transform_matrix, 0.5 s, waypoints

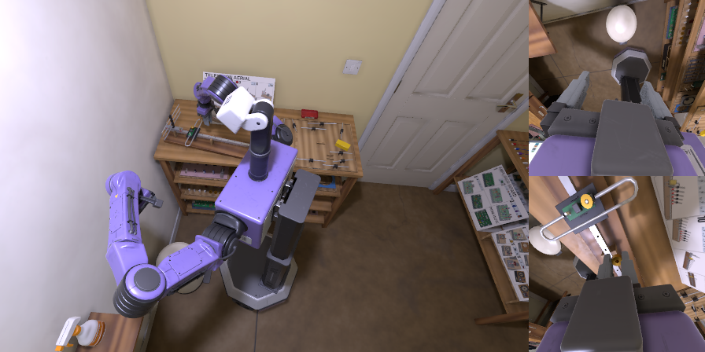R 526 -396 154, 0 0 -100, -3 -100 0, 18. L 379 251 323, 0 0 -100, 0 -100 0, 94. Base. Camera -140 479 1233, 18 -53 -83, -91 -41 6
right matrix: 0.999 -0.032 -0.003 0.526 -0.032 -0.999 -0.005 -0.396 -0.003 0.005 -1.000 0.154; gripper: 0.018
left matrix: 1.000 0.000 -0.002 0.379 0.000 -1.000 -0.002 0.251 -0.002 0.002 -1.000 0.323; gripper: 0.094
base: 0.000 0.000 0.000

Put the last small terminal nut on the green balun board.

right matrix: 0.980 0.197 0.003 0.608 0.197 -0.980 0.001 -0.323 0.003 -0.001 -1.000 0.132; gripper: 0.000
left matrix: 1.000 0.000 -0.003 0.379 0.000 -1.000 -0.003 0.251 -0.003 0.003 -1.000 0.323
